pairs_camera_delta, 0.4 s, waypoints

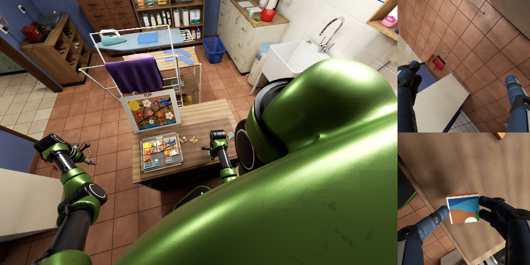R 97 135 953, -2 20 98, 6 -98 20, 43, tips 0 -30 145, 12 30 146, -12 30 146. L -691 138 804, -36 14 92, 66 74 14, 126, tips 0 75 145, 12 -74 147, -12 -74 147. Base. Head -37 61. Camera 987, 0 -48 -88

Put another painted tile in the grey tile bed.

R: position x=-123 y=+16 z=-6 rotation rx=+3.1 ry=-21.3 rz=-44.8 grip=-15 thumb thumb_x=+0 thumb_y=+9 thumb_z=-3 index index_x=+0 index_y=-8 index_z=-2 middle middle_x=+0 middle_y=-8 middle_z=-2 | L: position x=+0 y=+0 z=+0 | base forward=+0 left=+0 turn_left=+0.0 | head pan=+0.1 tilt=+0.0
